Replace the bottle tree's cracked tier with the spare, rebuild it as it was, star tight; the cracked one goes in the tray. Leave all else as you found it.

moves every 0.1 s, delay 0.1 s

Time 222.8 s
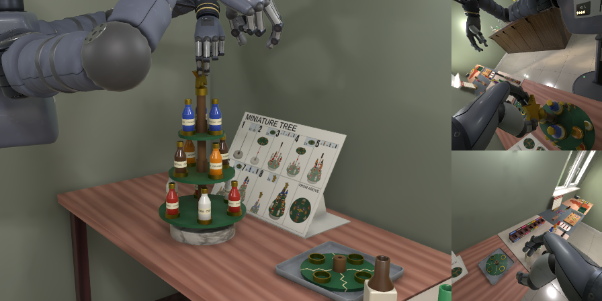C515 R512521520519590538590500456042t514518624i524575625m506576625r490540566l478539560e460522448 L485547618501600500496500600035t518479625i523427625m507430625r490460564l479461558e421521679

L500500500500488500500t499502500i500499500m500496501
L500499500500480500500t500504500i500497500m500495501
L500499501500474500500t500505500i500495500m500495500
L499498501500476500500t499505500i500495500m500493500e483491510
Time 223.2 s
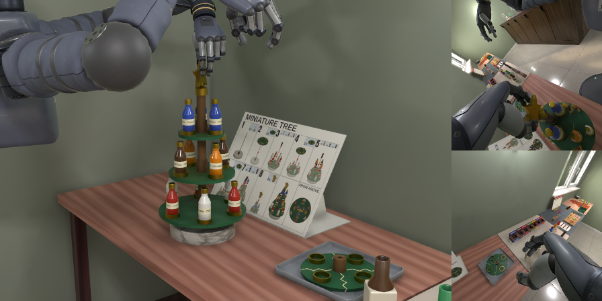C515 R512521520519590539590500456042t514518624i524575625m506576625r490540566l478539560e460522448 L485547618500600500473500596040t518481624i523425625m507427625r490460565l479461559e418520681

L499498501500483500500t498504500
L499492501500491500500t498502500i501498500r500500501
L500484501
L500475500
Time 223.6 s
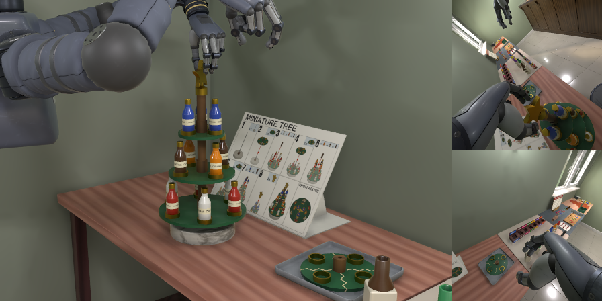C515 R512521520519590538590500456042t514518624i524575625m506576626r490540566l478539560e460522448 L484545619500600500453500588049t516486624i523421625m507421625r490460566l479461559e413517684

L500471499
L500474500500500500500
L500480500e501488496
L499489500
